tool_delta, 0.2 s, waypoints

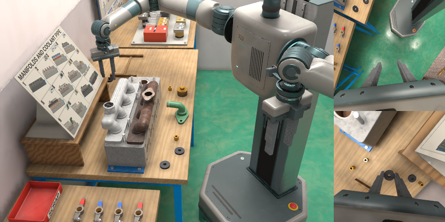R -327 893 1478, -1 100 0, -93 -1 -38, 38. L 285 681 728, 0 100 0, 88 0 47, 58. Base. Camera 970, -3 60 80, 100 4 0

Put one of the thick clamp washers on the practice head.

R547464449501501466462 L500500500500500500500 B500500500
